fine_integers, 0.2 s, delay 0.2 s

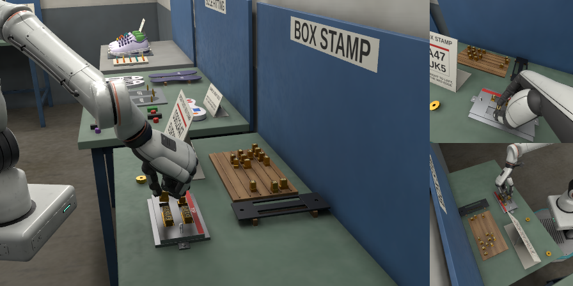R 528 -51 73, -27 32 -91, 94 31 -16, 2, tips 21 49 177, 23 82 178, 9 63 95, -14 59 84, -30 57 76. Base. Camera 810 -1025 563, -15 92 -35, 99 15 -4
52816,-5051,7250,-16261,-21864,-1359,244,2104,4854,17676,2263,8159,17831,935,6299,9458,-1385,5901,8403,-3027,5732,7633,0,0,0

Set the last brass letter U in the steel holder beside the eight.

52727,-4939,7170,-16250,-21822,-1286,0,2127,5473,17483,2337,7621,17672,923,6211,9465,-1410,5930,8366,-2969,5728,7631,-5,-15,-1
